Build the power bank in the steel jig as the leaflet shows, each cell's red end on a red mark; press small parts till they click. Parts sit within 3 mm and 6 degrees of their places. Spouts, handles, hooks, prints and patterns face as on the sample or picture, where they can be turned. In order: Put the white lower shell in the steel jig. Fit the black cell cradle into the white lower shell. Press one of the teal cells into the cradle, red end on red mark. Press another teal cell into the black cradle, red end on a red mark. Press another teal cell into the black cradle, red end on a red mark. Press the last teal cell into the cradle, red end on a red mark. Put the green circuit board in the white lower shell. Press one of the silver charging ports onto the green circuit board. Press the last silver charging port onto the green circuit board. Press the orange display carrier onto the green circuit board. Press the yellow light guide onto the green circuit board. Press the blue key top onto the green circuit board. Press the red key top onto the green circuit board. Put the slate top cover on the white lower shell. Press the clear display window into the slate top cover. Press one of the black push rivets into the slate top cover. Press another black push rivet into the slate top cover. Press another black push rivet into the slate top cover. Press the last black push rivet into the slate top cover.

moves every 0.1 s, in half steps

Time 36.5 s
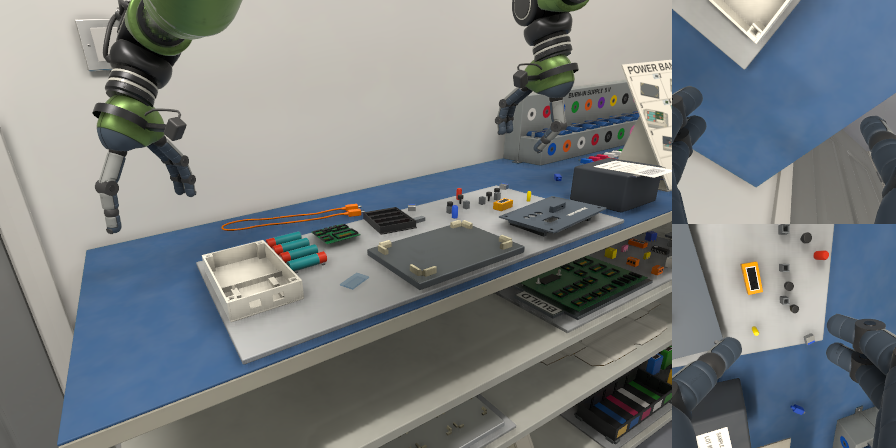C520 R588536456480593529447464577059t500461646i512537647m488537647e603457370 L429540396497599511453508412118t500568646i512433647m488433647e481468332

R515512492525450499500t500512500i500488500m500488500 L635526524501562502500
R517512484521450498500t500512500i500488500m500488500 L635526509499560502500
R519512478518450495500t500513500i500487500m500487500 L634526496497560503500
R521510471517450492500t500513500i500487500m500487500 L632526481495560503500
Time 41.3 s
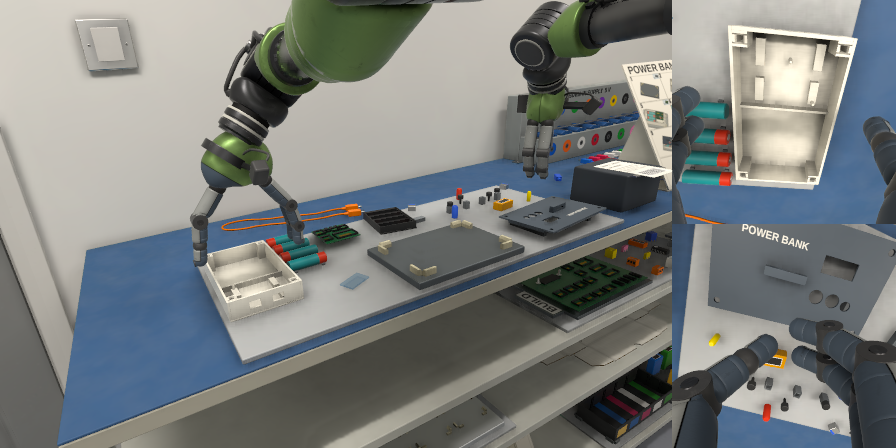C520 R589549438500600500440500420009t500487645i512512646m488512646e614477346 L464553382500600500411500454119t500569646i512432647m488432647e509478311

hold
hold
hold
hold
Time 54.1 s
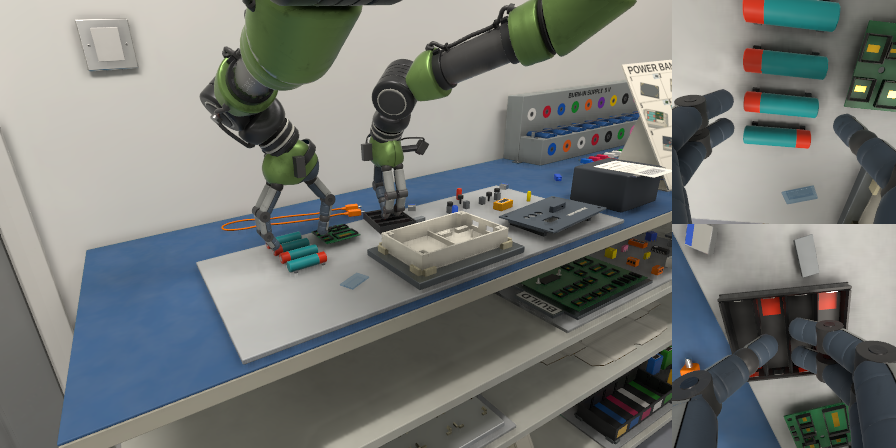C520 R519566443502600495529495404008t500488645i512512646m488512646e584473379 L477561409499600499588501547073t500546645i512456647m488455647e500475329

R502520497
hold
Rt500494502
Rt500501502i500496501m500496501
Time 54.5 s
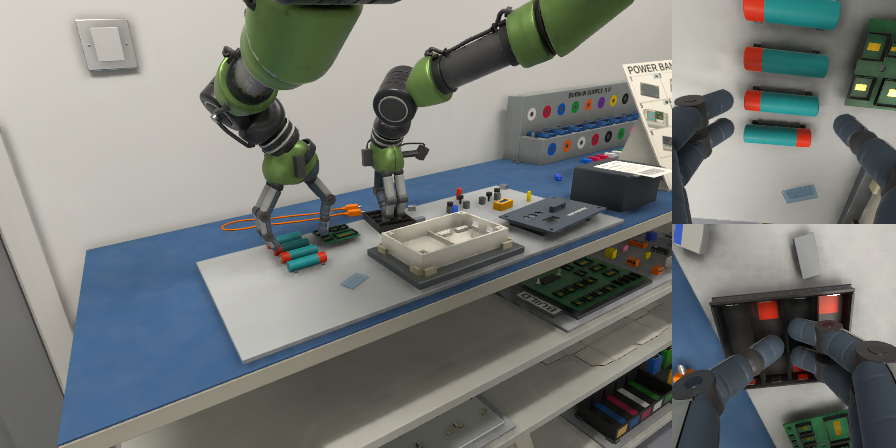C520 R519568443502600495529495404004t500491644i512512646m488512646e583472380 L477561409499600499588501547073t500546645i512456647m488455647e500475329

hold
R503504500500502500500i500496500m500496500
Rt500499500i500498499m500498499
Rt500504497i500494497m500494497
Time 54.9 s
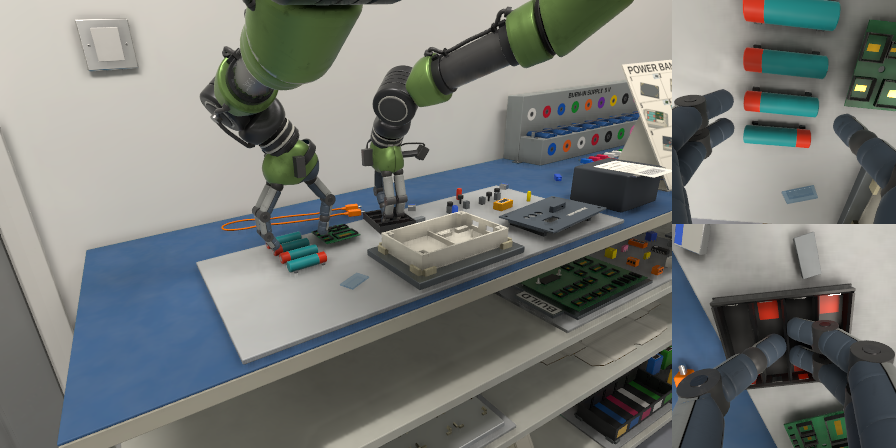C520 R519568443501600495528495404001t500493645i512510647m488510647e583472380 L477561409499600499588501547073t500546645i512456647m488455647e500475329

Rt500509495i500491496m500491496
Rt500510495i500490496m500490496
Rt500509496
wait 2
R503488500
R503472500
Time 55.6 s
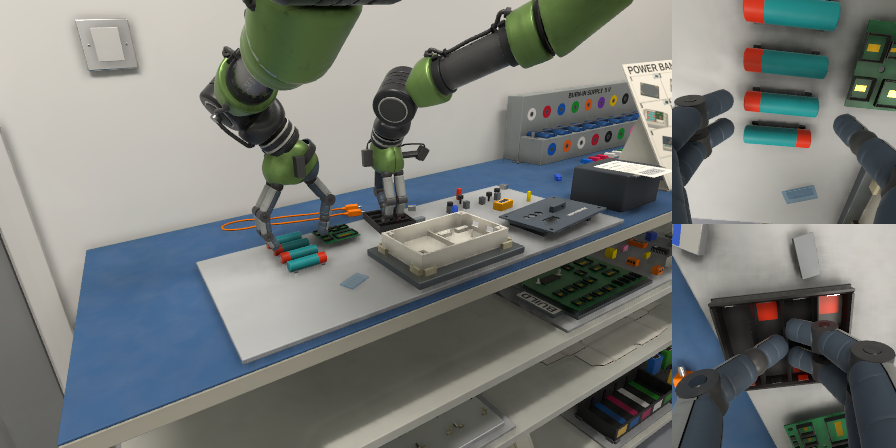C520 R519568443502600495528495404000t500494644i512509646m488509646e583472380 L477561409499600499588501547073t500546645i512456647m488455647e500475329

R501450498
R503436492
R508432474500496500500
R514438449500494500500
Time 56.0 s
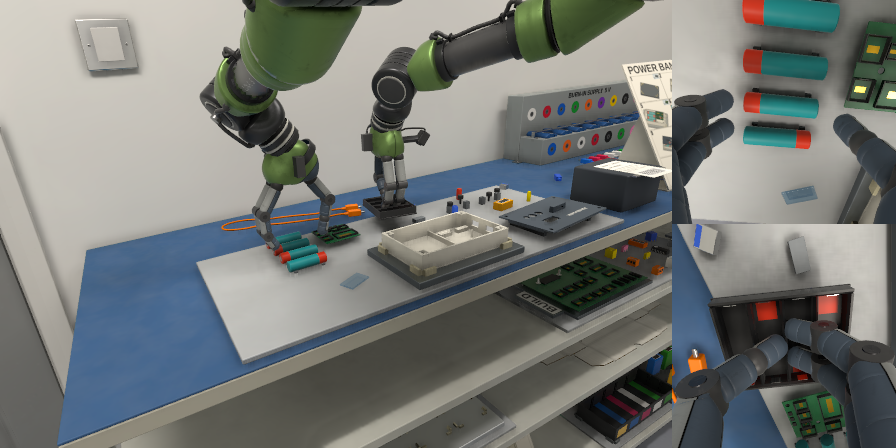C520 R519559442501600495528495404000t500494644i512509646m488509646e587474376 L477561409499600499588501547073t500546645i512456647m488455647e500475329

R522456416500488500500
R529472386500486500500
R534486368500482500500
R535490359500482500500
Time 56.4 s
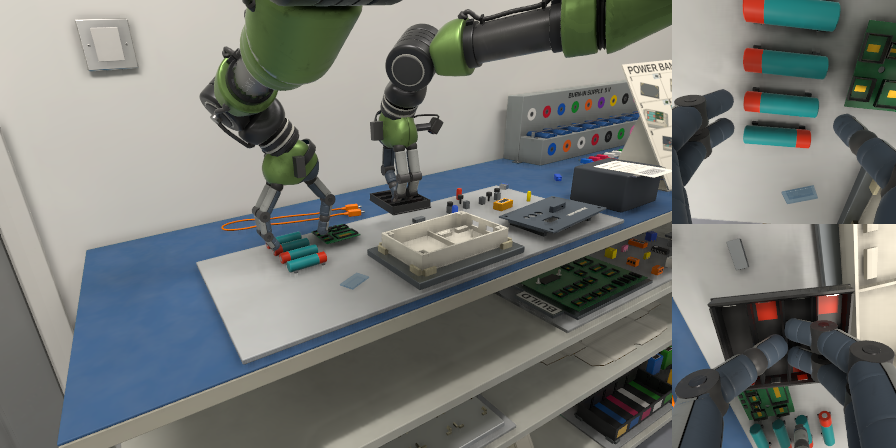C520 R523553426502600496535496406000t500494644i512509646m488509646e599477366 L477561409499600499588501547073t500546645i512456647m488455647e500475329

R536496362500482500500
R533502372498484499500
R526512401498488499500
R517520431498492499500
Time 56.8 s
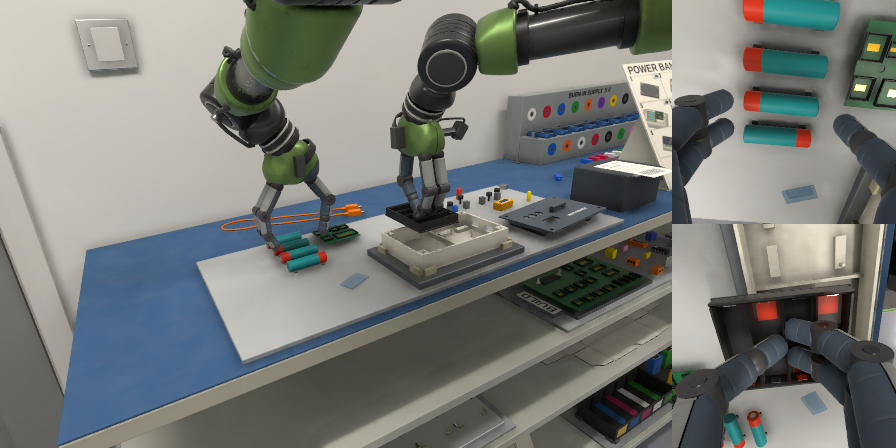C520 R528553407502600497543496410000t500494644i512509646m488509646e612478358 L477561409499600499588501547073t500546645i512456647m488455647e500475329

R509518462
R505512482
hold
hold
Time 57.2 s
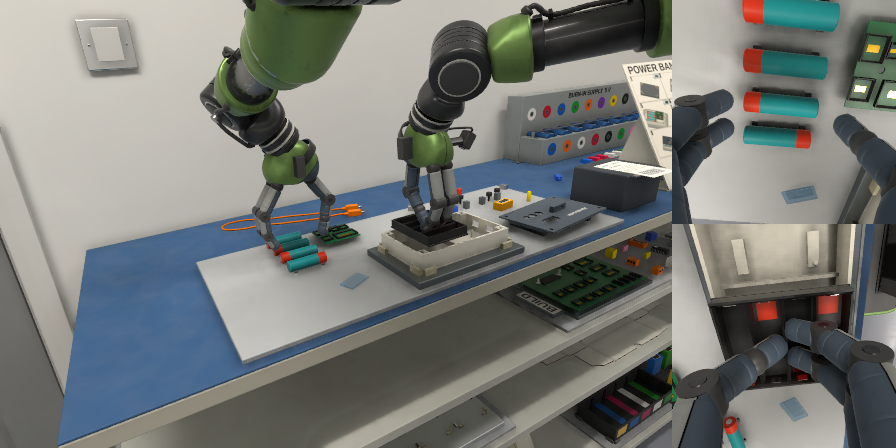C520 R530556401503600496545495411000t500494644i512509646m488509646e614478358 L477561409499600499588501547073t500546645i512456647m488455647e500475329

hold
hold
R501502498
R500506500
R500510500
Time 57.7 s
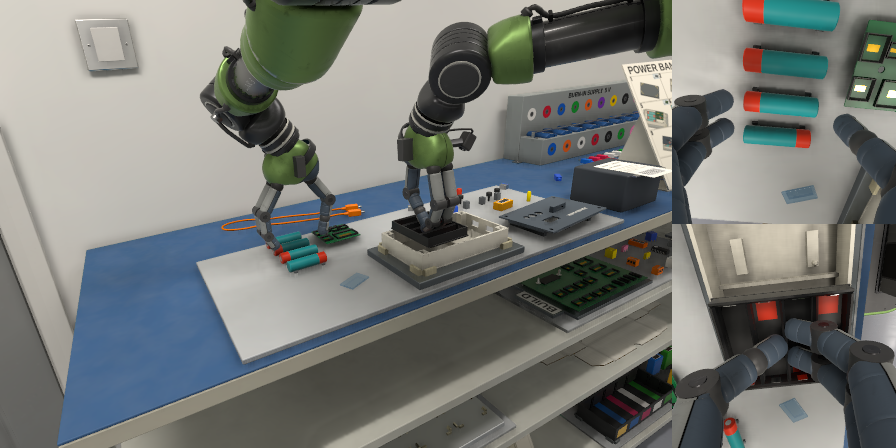C520 R530557401503600496545495411000t500494644i512509646m488509646e614478358 L477561409499600499588501547073t500546645i512456647m488455647e500475329

R502512501
R503512500
R501512498
R501512498
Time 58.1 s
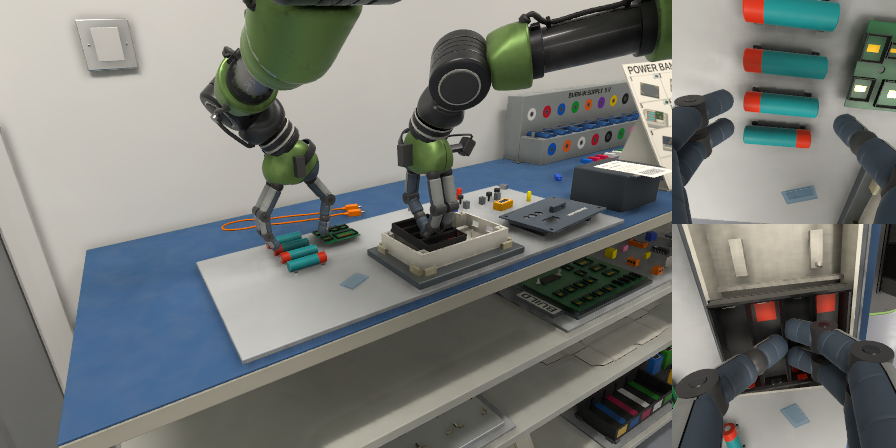C520 R530559401503600496545495411000t500494644i512509646m488509646e614478358 L477561409499600499588501547073t500546645i512456647m488455647e500475329

R501512498
R501514498
R501514498
R501516498
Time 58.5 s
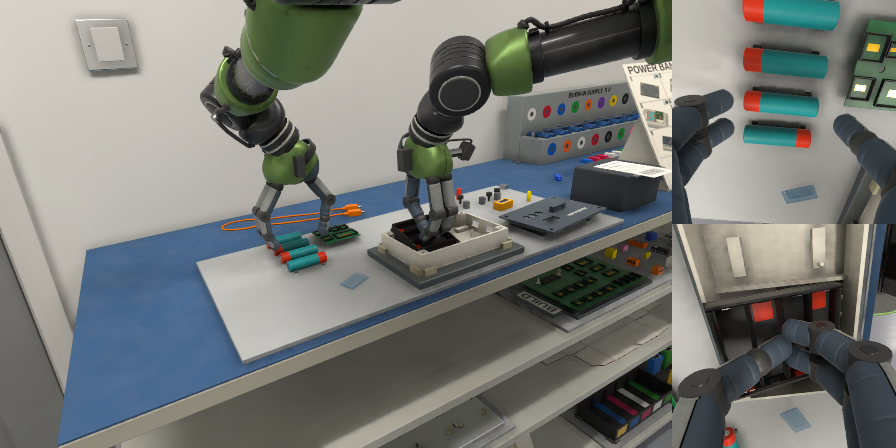C520 R530560401503600496545495411000t500497642i512507646m488507646e613478358 L477561409499600499588501547073t500546645i512456647m488455647e500475329

R501498498t500500501i500496499m500496499
Rt500498501i500498499m500497499
R503498500500500500500
Ri500498499
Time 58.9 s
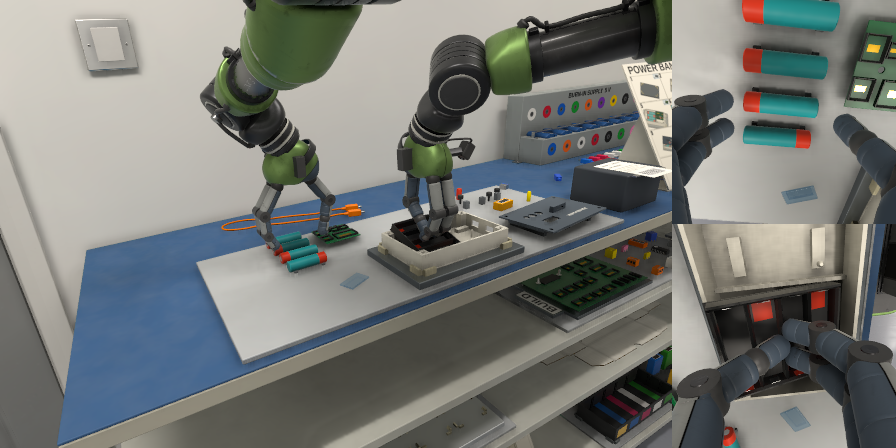C520 R530560401503600496545495411000t500495643i512507646m488507646e613478358 L477561409499600499588501547073t500546645i512456647m488455647e500475329

hold
hold
R501494498
R502490501
Rm500498499
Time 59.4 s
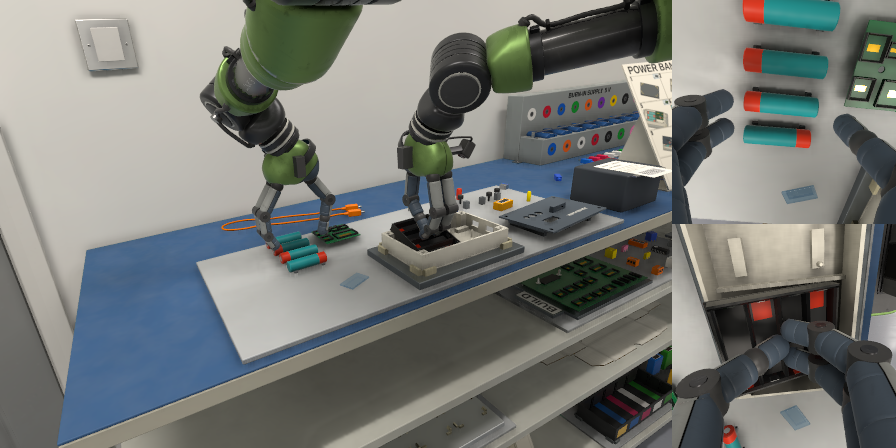C520 R530559401503600496545495411000t500495643i512506645m488506645e613478358 L477561409499600499588501547073t500546645i512456647m488455647e500475329

Rt500501500
Rt500502500i500498500m500498500
R501498498t500498502i500500501m500500501
Ri500501501m500501501
Rt500503499i500497499m500497499
Rt500509496i500493497m500493497
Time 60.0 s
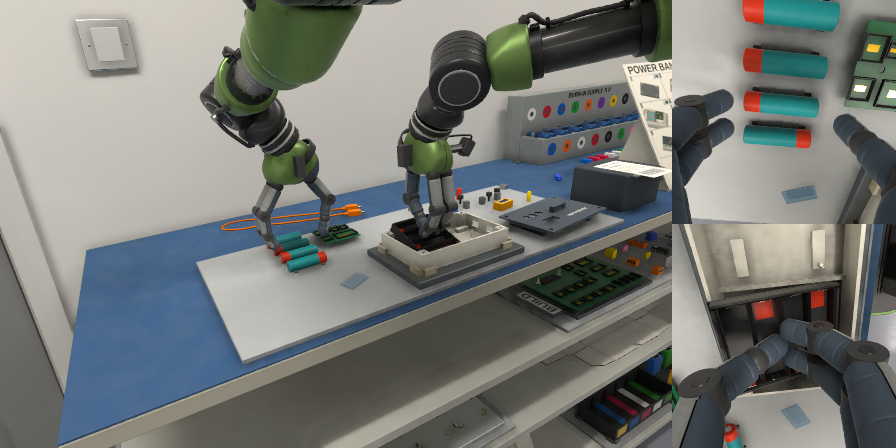C520 R530559401503600496545495411000t500495644i512506646m488505646e613478358 L477561409499600499588501547073t500546645i512456647m488455647e500475329

R501500498505500503500t500511494i500491496m500491496
R502500497513500506500t500506497i500494498m500494498
R505500493524500512500t500503498i500497498m500497498
R506500492532500517500t500497501i500502500m500502500
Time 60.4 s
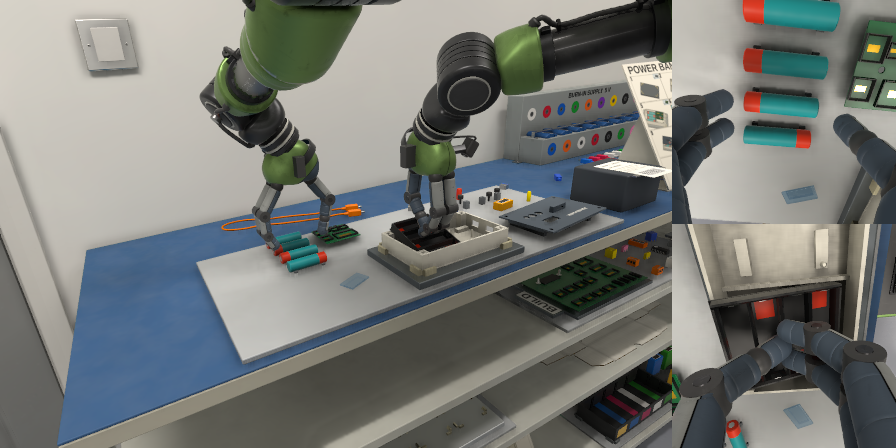C520 R530559401499600504545504411000t500496643i512504645m488504645e616478357 L477561409499600499588501547073t500546645i512456647m488455647e500475329

R505500489533500519500t500491502i500507501m500507501
R504498491533498519500t500490502i500508501m500508501
R502502494524498514500i500506501m500506501
R500504497
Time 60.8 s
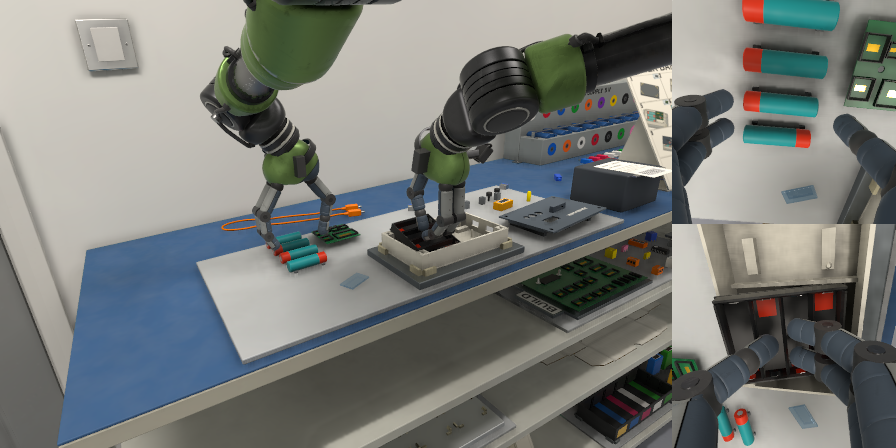C520 R530559400489597521545523414008t500487645i512511646m488511646e622477357 L478561409499600499588501547073t500546645i512456647m488455647e500475329

R500510500505500503500t500499500
R499510502
R499510502
R499510502
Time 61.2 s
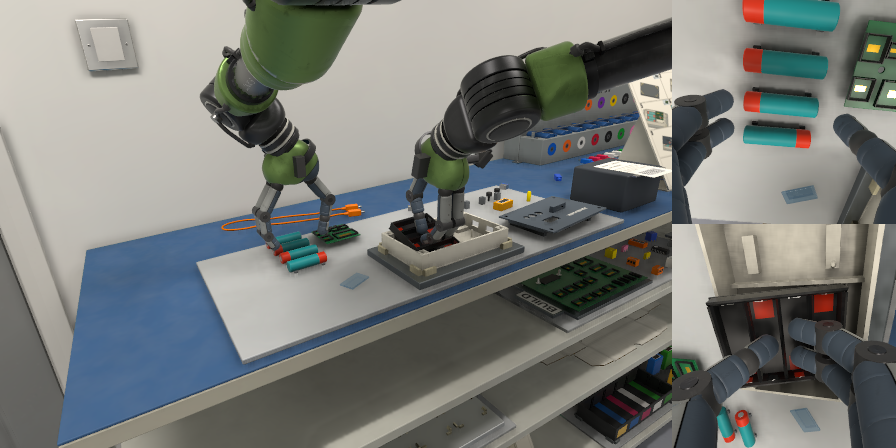C520 R530560401489597522544525414007t500488645i512512646m488512646e622477357 L477561409499600499588501547073t500546645i512456647m488455647e500475329

Rt500499501
Ri500502501
Rt500497501m500503501
Rt500499501i500502501m500502501
Rt500503501i500498501m500498501
hold
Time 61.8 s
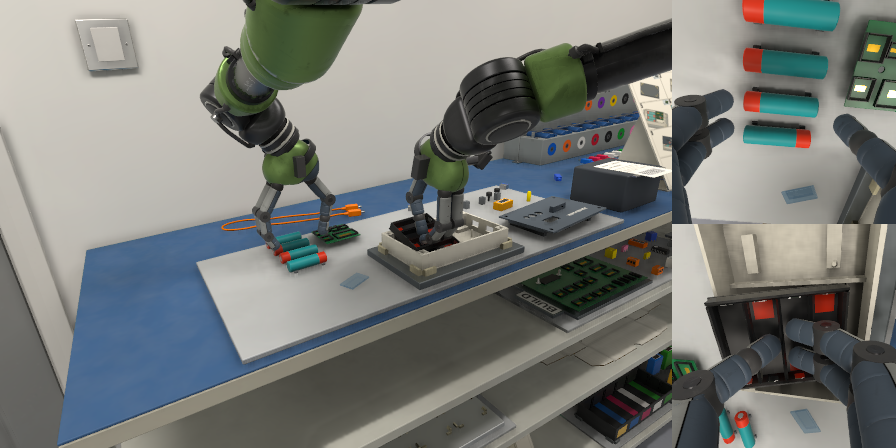C520 R529561401489597522544525414004t500489645i512510646m488510646e621477357 L477561409499600499588501547073t500546645i512456647m488455647e500475329

Rt500504501i500497501m500497501
Rt500498500i500495500m500495500
Rt500501499i500499499m500499499
Rt500506497i500496498m500496498
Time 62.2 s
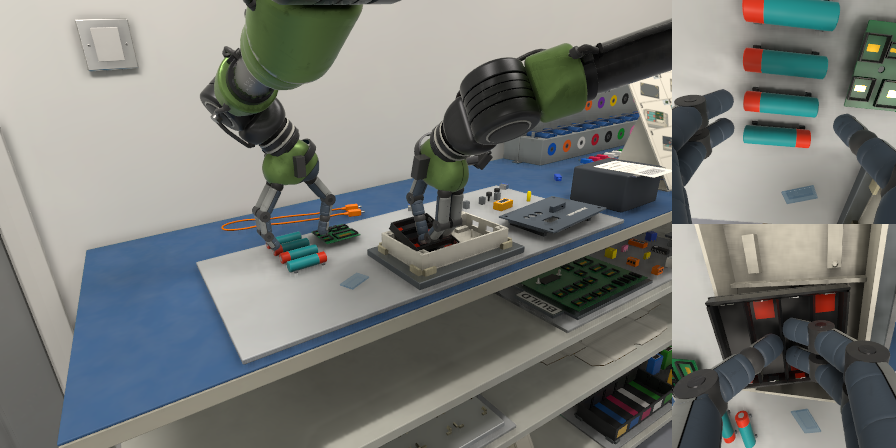C520 R529561401489597522544525414000t500491646i512508647m488508647e621477357 L477561409499600499588501547073t500546645i512456647m488455647e500475329

Rt500512495i500494497m500494497
Rt500513494i500492496m500492496
Ri500491496m500491496
Rt500511495
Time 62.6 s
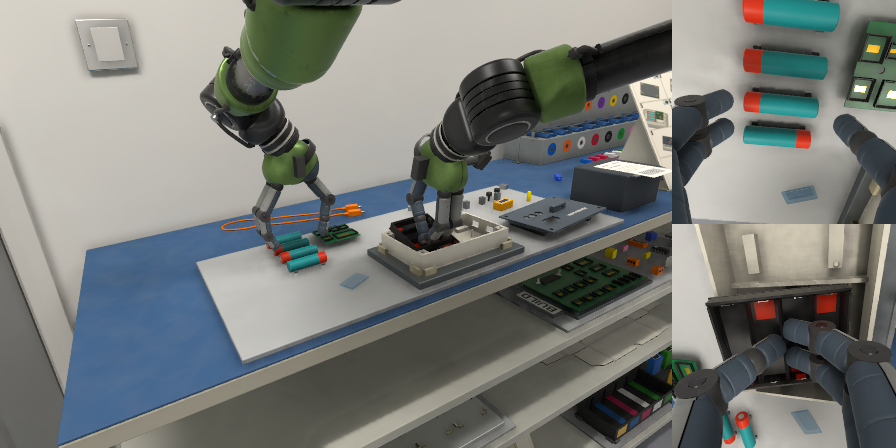C520 R529561401489597522544525414000t500493644i512507646m488507646e621477357 L477561409499600499588501547073t500546645i512456647m488455647e500475329

R504502498
R504500498
R505498496
R506496492
R507496490
R505498489498500499500
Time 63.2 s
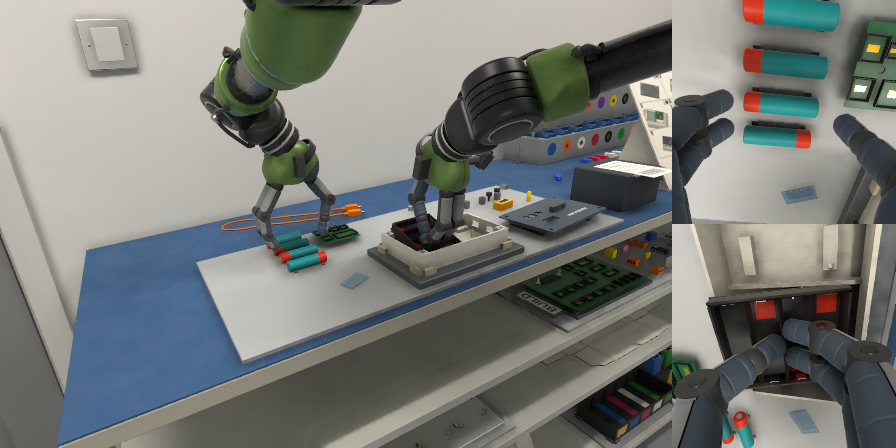C520 R530561400489597522544524414000t500493644i512507646m488507646e622477357 L477561409499600499588501547073t500546645i512456647m488455647e500475329

R504500491495500497500
R501504496487500494500
R500506500481500492500
R498508503476500488500
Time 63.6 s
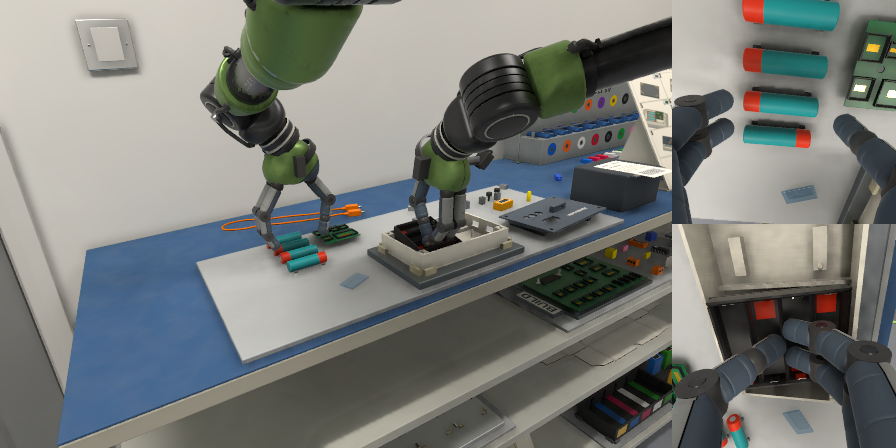C520 R530561399492598517545518413000t500493644i512507646m488507646e621477357 L477561409499600499588501547073t500546645i512456647m488455647e500475329

R497508505473500486500
R497510505471500485500
R498510506473500486500
R498510503480500491500
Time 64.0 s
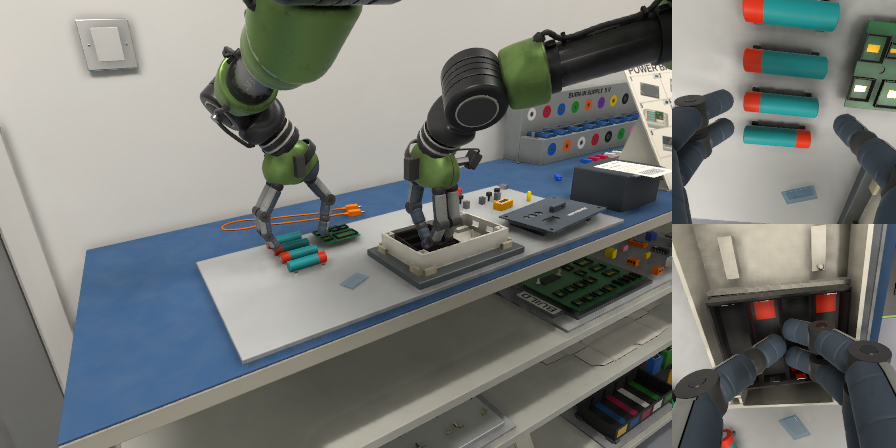C520 R530563400499600503545503411000t500493644i512507646m488507646e615478358 L477561409499600499588501547073t500546645i512456647m488455647e500475329

R499508502487500494500
R500504500492500497500
hold
hold
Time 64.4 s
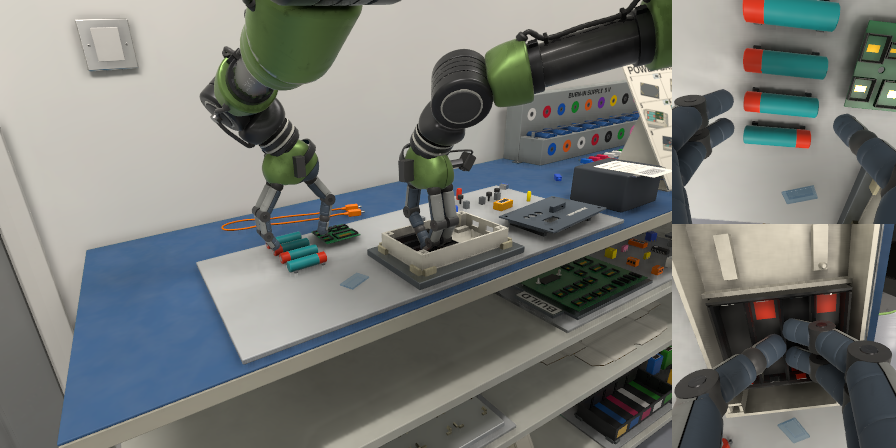C520 R530564400502600495546494411000t500493644i512507646m488507646e612478358 L477561409499600499588501547073t500546645i512456647m488455647e500475329

hold
Rt500509496i500492496m500492496 L500506497
Rt500504498i500496498m500496498 L500516497500502500500
Rt500499500i500501500m500501500 L497526498
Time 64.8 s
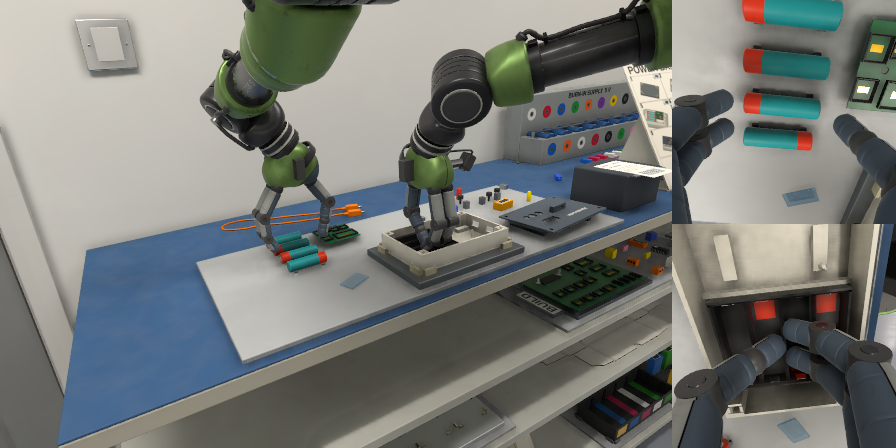C520 R530564400502600495545494411000t500492644i512508646m488508646e612478358 L477562409499600499589501546073t500546645i512456647m488455647e500475329

R501496498t500498500i500502500m500502500 L498530499
R501484498t500498500i500503500m500503500 L498530499
R503468500i500502500m500502500 L501526498
R506450502500502500500t500499500 L502518497
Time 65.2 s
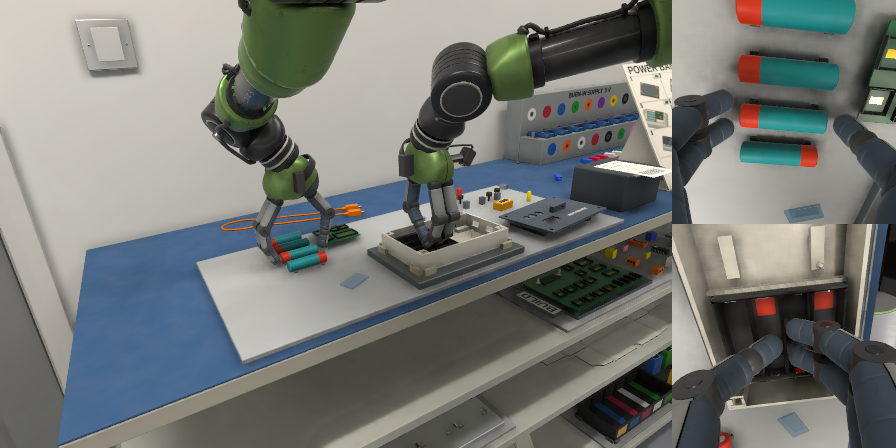C520 R530561400502600495545494411004t500490645i512511646m488511646e613478358 L477567409499600499589501546073t500546645i512456647m488455647e498475331

R511438508501508498500t500498500i500501500m500501500 Lt500496500i500504500m500504500
R530436526501528498500 Lt500495500i500505500m500510500
R550442550504550498500t500495501i500503500m500503500 Lt500495500m500505500
R575460574504572498500t500496501 Lt500495500i500505500m500505500
